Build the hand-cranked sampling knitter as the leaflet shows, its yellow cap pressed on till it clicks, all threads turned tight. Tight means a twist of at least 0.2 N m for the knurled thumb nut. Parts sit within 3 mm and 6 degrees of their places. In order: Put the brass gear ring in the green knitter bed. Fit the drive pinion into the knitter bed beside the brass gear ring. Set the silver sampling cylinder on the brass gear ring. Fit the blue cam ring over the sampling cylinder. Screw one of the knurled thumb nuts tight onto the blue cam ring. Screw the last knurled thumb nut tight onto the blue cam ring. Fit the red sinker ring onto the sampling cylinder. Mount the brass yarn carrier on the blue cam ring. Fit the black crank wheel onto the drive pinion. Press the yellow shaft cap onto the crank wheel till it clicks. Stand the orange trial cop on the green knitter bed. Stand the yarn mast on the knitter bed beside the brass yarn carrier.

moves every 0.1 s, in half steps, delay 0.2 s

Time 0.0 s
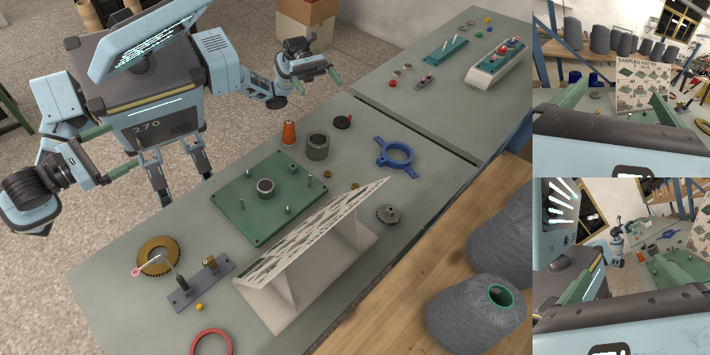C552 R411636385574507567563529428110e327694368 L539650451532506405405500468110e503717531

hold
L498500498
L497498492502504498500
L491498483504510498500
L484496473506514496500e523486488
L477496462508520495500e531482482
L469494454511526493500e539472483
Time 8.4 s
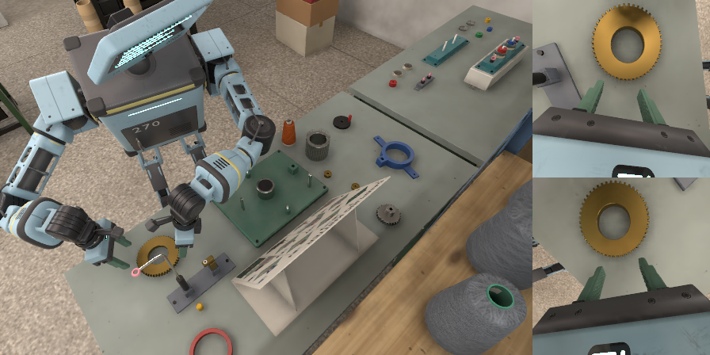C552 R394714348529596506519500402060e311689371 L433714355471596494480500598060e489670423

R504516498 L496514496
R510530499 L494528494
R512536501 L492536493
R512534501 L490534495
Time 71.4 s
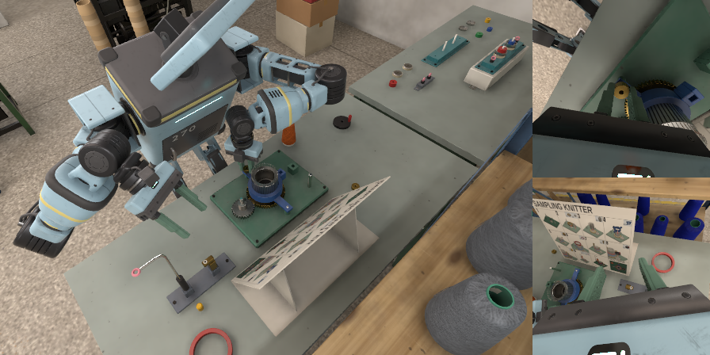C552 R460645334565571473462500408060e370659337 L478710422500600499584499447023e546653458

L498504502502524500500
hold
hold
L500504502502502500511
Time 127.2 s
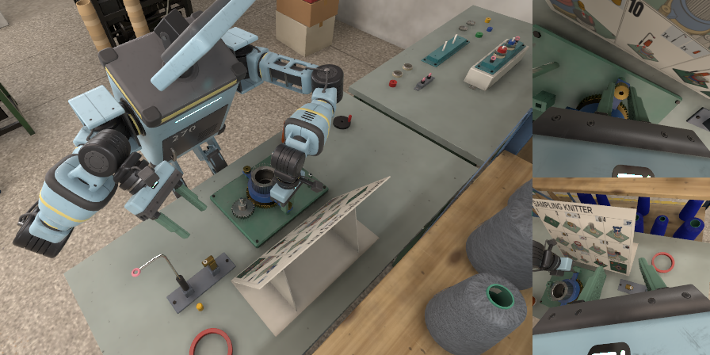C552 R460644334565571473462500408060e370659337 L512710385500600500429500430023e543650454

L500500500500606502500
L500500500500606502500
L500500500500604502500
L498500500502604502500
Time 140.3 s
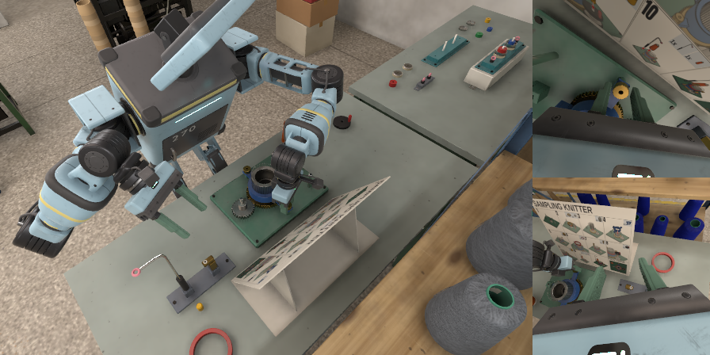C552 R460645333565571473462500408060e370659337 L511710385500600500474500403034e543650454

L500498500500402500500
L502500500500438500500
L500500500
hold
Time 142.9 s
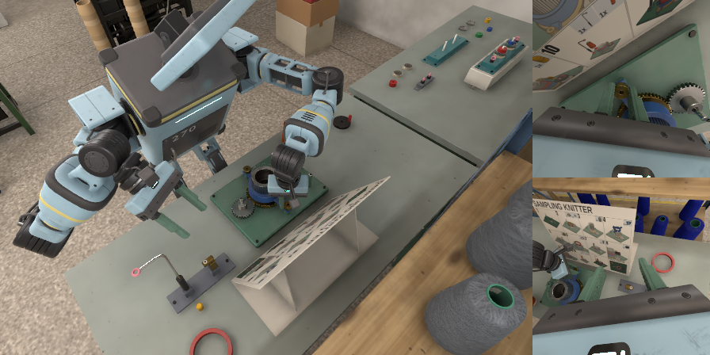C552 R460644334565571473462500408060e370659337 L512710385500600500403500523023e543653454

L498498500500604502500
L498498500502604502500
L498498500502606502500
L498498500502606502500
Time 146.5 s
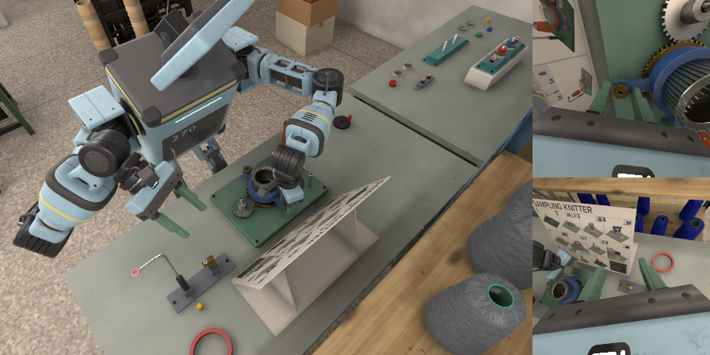C552 R460645334565571473462500408060e370659337 L511710385500600500443500582038e543653454

L500500500500438500500
L500500500500476500500
hold
hold
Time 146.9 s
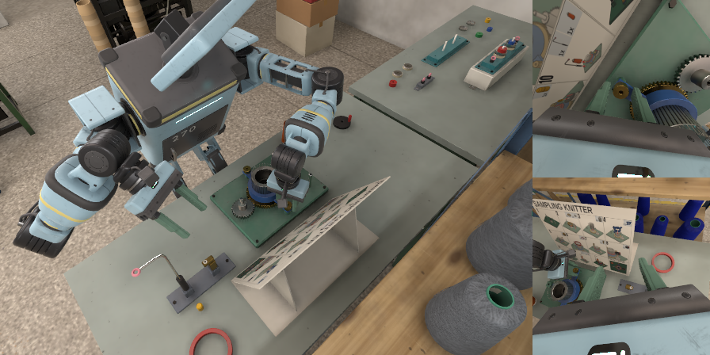C552 R460644334565571473462500408060e370659337 L511710385500600500407500538038e543653454

R500484500500498500512 L500482500
R498468496500496500522 L502462500496498500500
R492460473500492500500 L508446503488492503500
R484462447500488500509 L515442509481484507500
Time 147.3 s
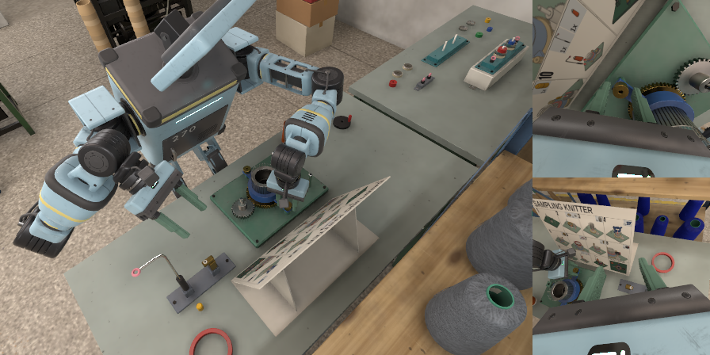C552 R460642333566571474463500407072e371657337 L511707384500600500407500537038e544651455

R475476422500486500500 L531450522477480508500
R470492410500484500505 L546462533473478508500
R468500408500484500500 L557470540472476506500e545494603
R470500408500486500506 L561470544472476506500e539498609
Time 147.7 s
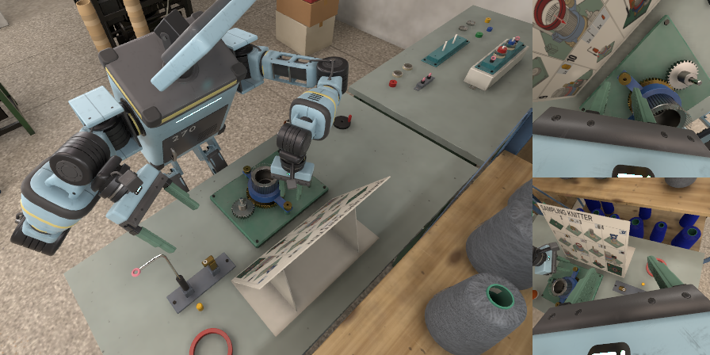C552 R456636320567571480472500404093e369656337 L516696388496599485403500525038e551648469

R470502406498486500500 L561472544472478504500
R470512410498486500504 L563474544472478504500
R477542426500488500500 L563472544472476502500
R484570445500490500503 L563470544472476500500
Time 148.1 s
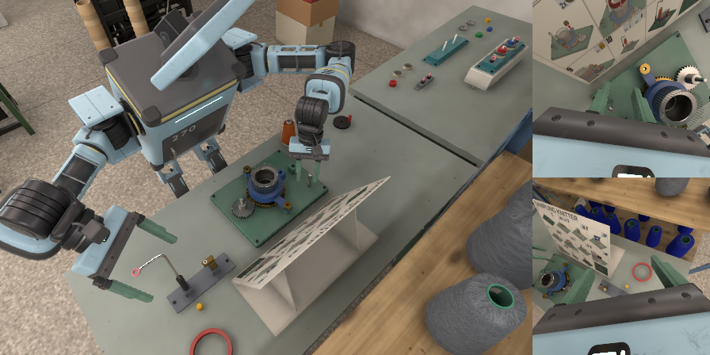C552 R449637297570571489484500401104e370654337 L531689399498591460400500505038e558649493

R491590461498494500500 L563470544472476498500
R496598476498496500500 L561472542472478498500
R499600488500496500500 L554476536474478498500
R501600492500498500503 L544480527476480496500
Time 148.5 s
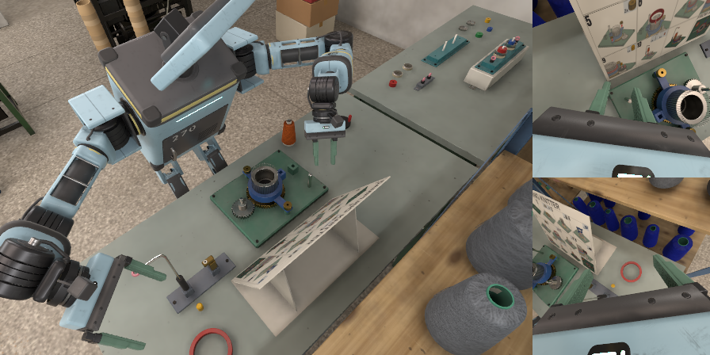C552 R447652289570571493490500401107e367663338 L543683408507582443401501489038e558652515

R502602496 L525488514480484497500
R502602500500498500500 L508496503488490497500
R502600500 L502498498494494498500
R504600500 L500500498
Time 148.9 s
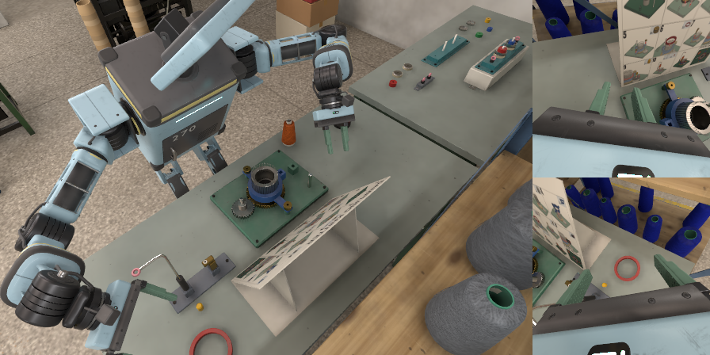C552 R447677287570571494492500400110e361673340 L551679413517571432403500475038e556654524

R506602500
R506600500500498500500
R508596501 L500500500
R510586501
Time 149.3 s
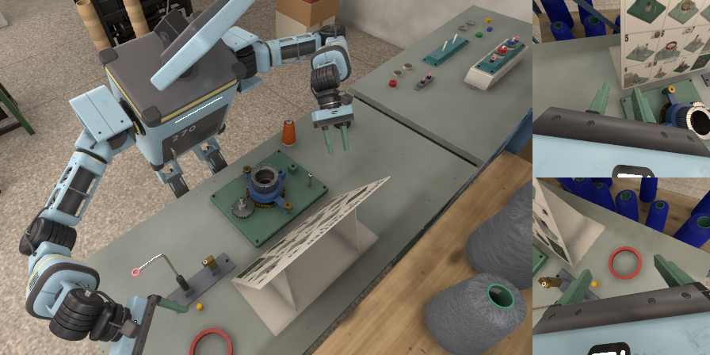C552 R448697287571571494492500400110e357681343 L551679413519570431403500474038e556654524

R510566499
R508542499
R506520500
hold
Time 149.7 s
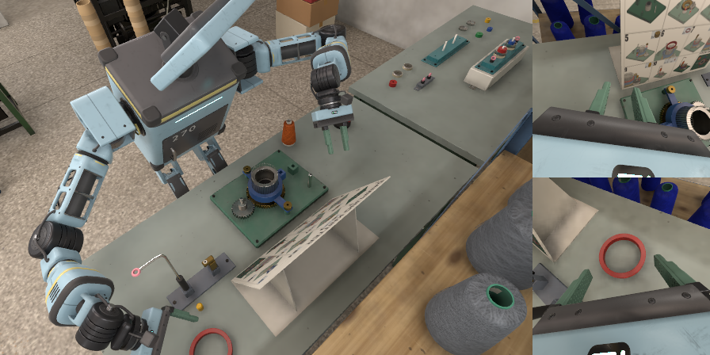C552 R450714287571571495493500400110e359687345 L551679413519570431403500474038e556654524

hold
hold
hold
R514510499500498500500
R526522496
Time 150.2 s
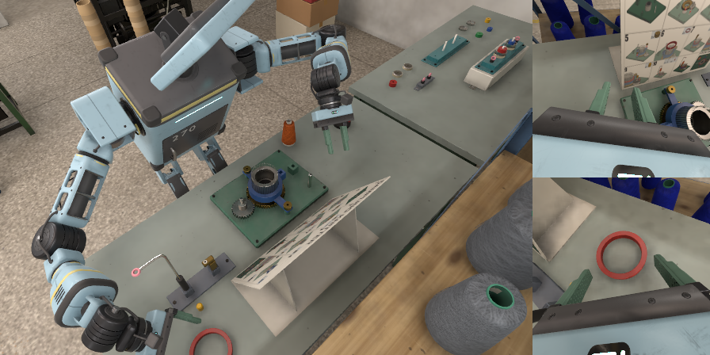C552 R451715287571571495493500400110e359687345 L551679413519570431403500474038e556654524

R532532496
R532532496
R528522498
R522508500
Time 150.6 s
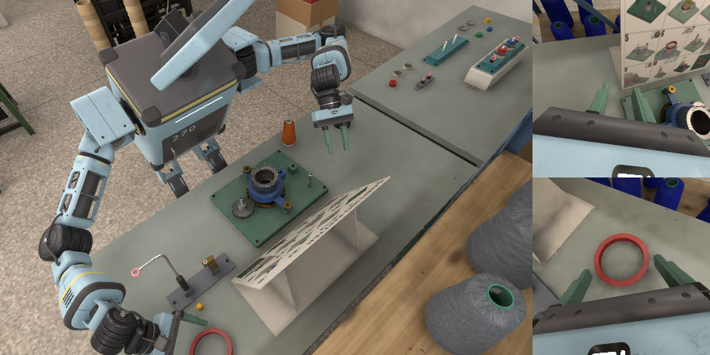C552 R457721286571571496494500400110e365690344 L551679413519570432403500474038e556654524

R518500499
R518498497
R512500499
hold
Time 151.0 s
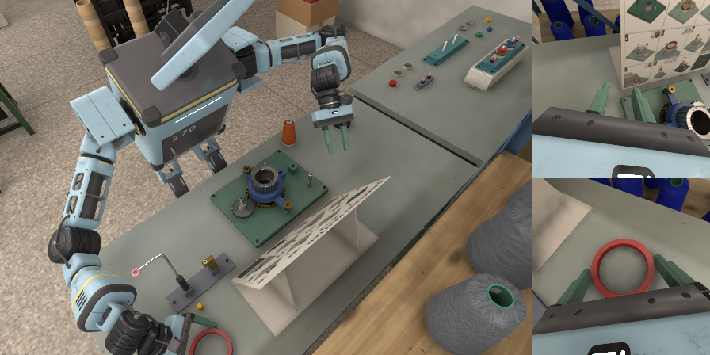C552 R461721286571571496494500400110e370690344 L551679413519570431403500474038e556654524

hold
R498500500500500500492
hold
R500500500500500500492
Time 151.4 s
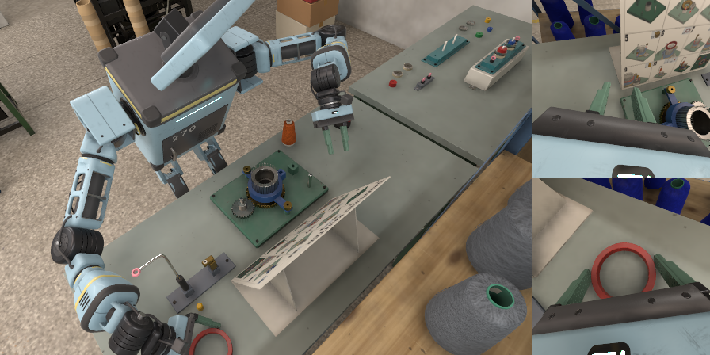C552 R462722286571571496494500400107e370690344 L551679413519570431403500474038e556654524

hold
R500498500500500500492
R500484500
R500468500
R500460498
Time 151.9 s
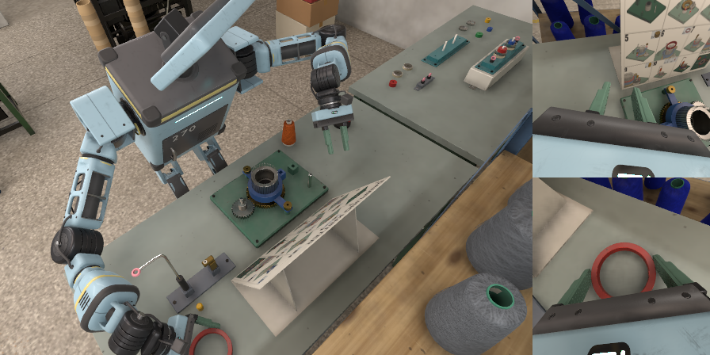C552 R462720286571571496494500400106e370690344 L551679413518570432403500474038e556654524

R500464500
R500480500
R500492500
hold
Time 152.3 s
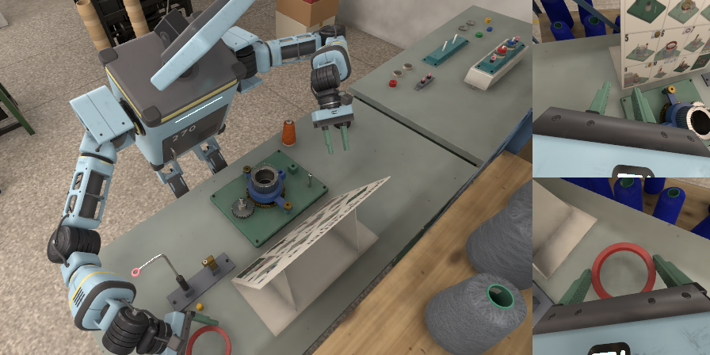C552 R462714286571571496494500400106e370687343 L551679413519570431403500474038e556654524

hold
R500482500
R500460500
R500430500
R500410500
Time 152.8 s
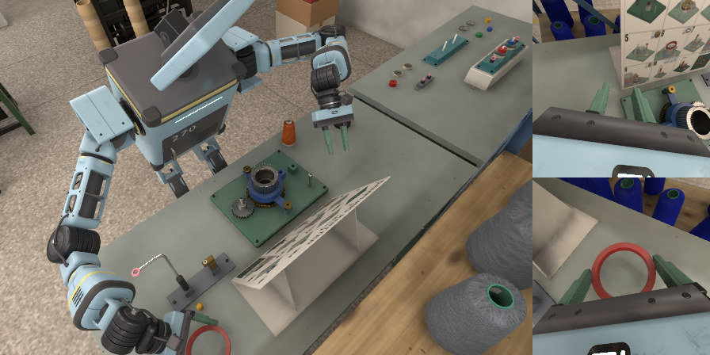C552 R462709286571571496494500400106e370686342 L551679413519570431403500474038e556654524

R500396500500498500500
R500392500
R502390504500498500500
R505394510500498500500
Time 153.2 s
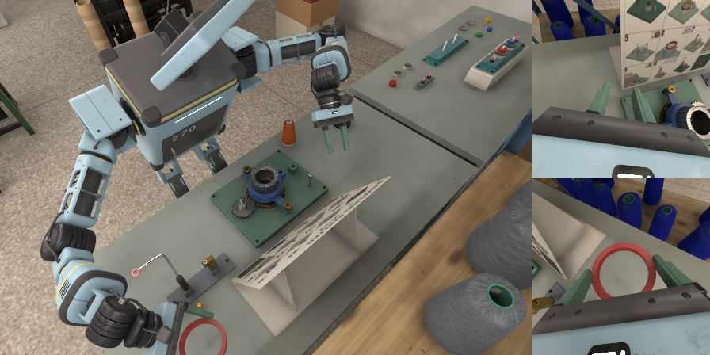C552 R462691286571571496495500400106e372677339 L551679413519570431403500474038e556654524

R512402531500496500500
R516412553500496500500
R523436576500496500500
R528462592500494500500
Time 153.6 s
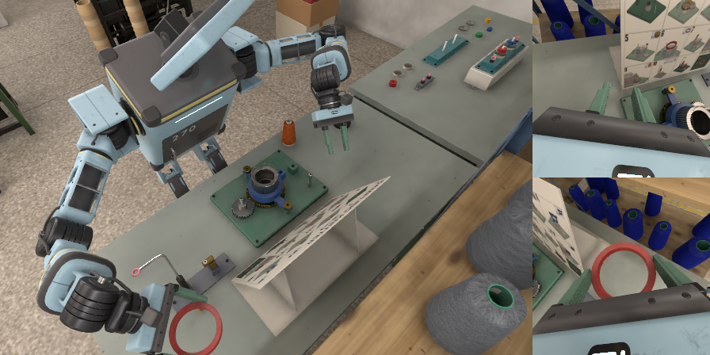C552 R464666293571571498497500400106e375668337 L551679413519570432403500474038e556654524

R529488600500494500500
R529506602502494500500
R531516604502494498500
R531520604500494498500
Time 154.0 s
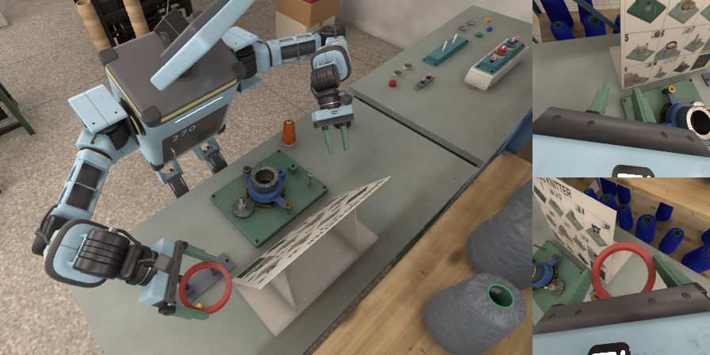C552 R469662311570571500500499400106e374669337 L551679413518570431403500474038e556654524

R531522604500494500500
R531522604502494500500
R531522604502494500500
R531520602500494500500
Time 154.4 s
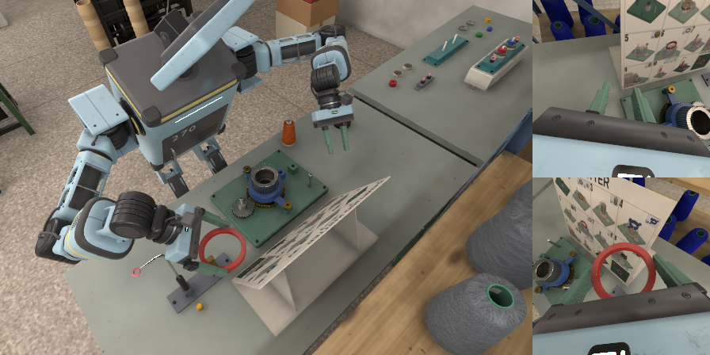C552 R476666334570571503504500400106e375673338 L551679413519570431403500474038e556654524

R531520602500494500500
R529522602500494500500
R529522602500494500500
R531520602500494500500
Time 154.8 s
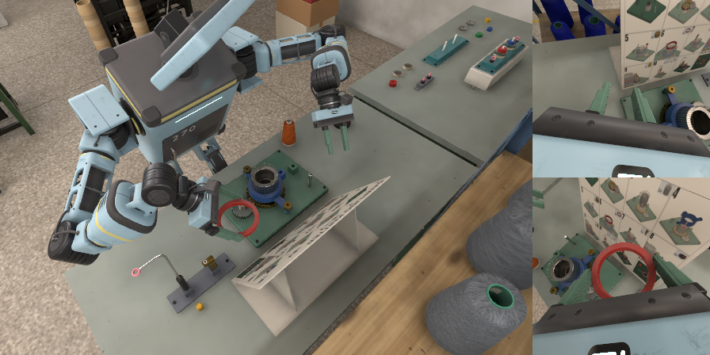C552 R482671357570571506508500400106e383676338 L551679413519570432403500474038e556654524

R531520604500494500500
R529522604502494500500
R529522602502494500500
R529522600500494500500
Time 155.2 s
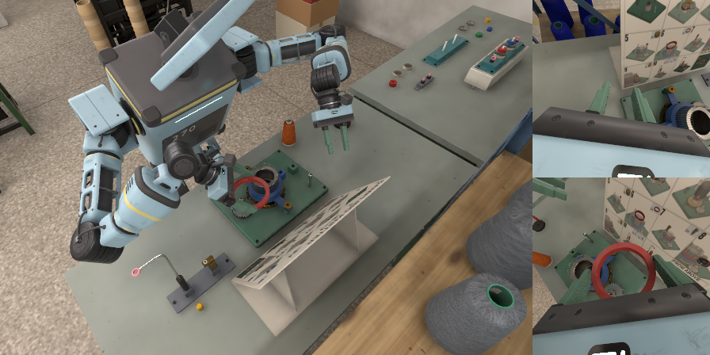C552 R489676380570571509512500401106e397679341 L551679413519570432403500474038e556654524

R527526596500492498500
R524532584500492498500
R512536551500494500500
R503536516
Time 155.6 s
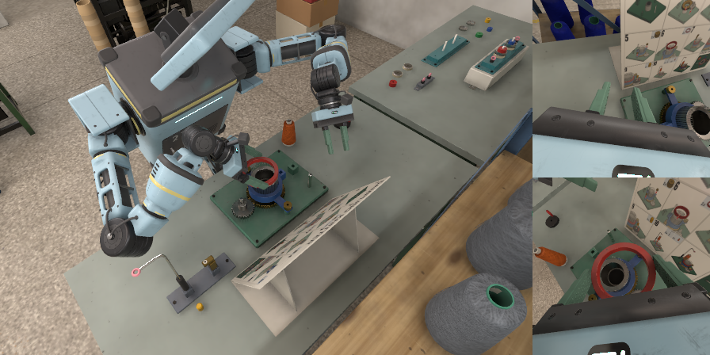C552 R495683403570571513518500402106e412682346 L551679413519570432403500474038e556654524

R500522500
R498506498
R500500500
R500500500
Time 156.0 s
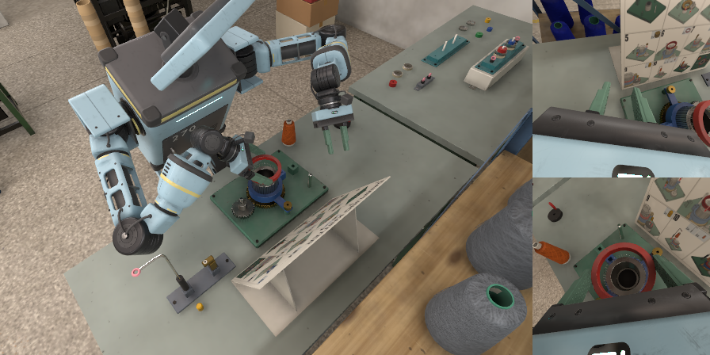C552 R496688405569571514519500402106e412685347 L551679413519570432403500474038e556654524

R500502500
R500508500
R500514500
R500516500
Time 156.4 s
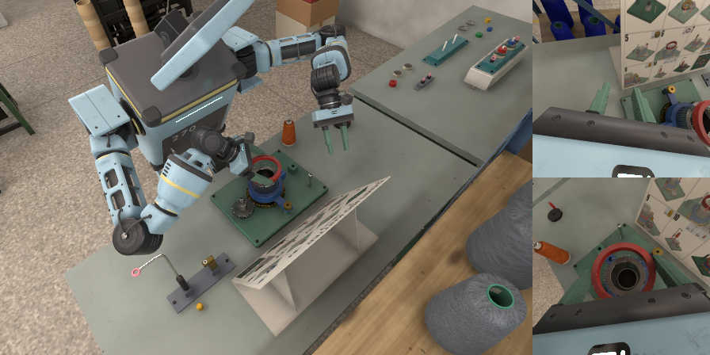C552 R496688405569571514519500402106e411686348 L551679413519570431403500474038e556654524

R500516500
R500522500
R500530500
R500534500
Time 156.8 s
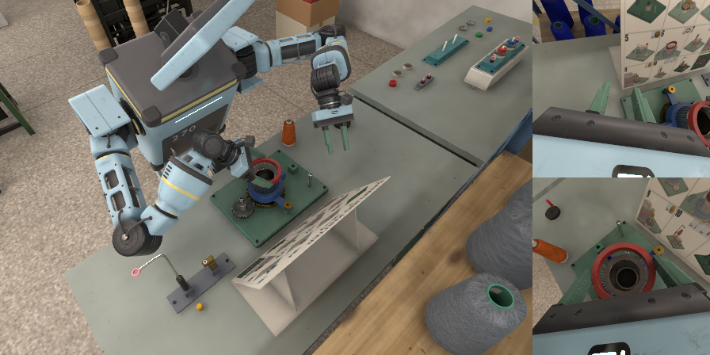C552 R496693405569571514519500402106e410689348 L551679413519570431403500474038e556654524

R500536500
R500536500
R500532500
R500524500
